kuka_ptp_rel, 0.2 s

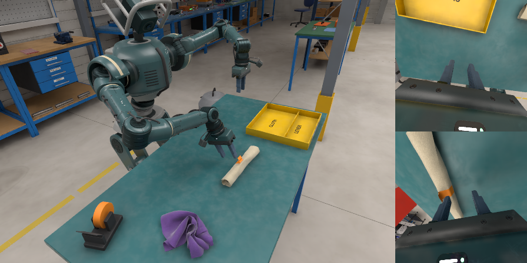R joints 73 28 -93 102 -125 68 -9, 485 -40 50, 34 18 -92, -94 6 -33, 50. L joints 126 68 -124 120 -79 83 45, 380 301 203, 1 0 -100, -5 -100 0, 32. Torso joints 418. Base. Camera 846 -793 693, -48 70 -53, 84 54 -5

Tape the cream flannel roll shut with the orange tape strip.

R: PTP_REL {A1 -0.40, A2 -0.51, A3 -0.11, A4 -2.23, A5 -0.13, A6 -1.25, A7 -1.28}
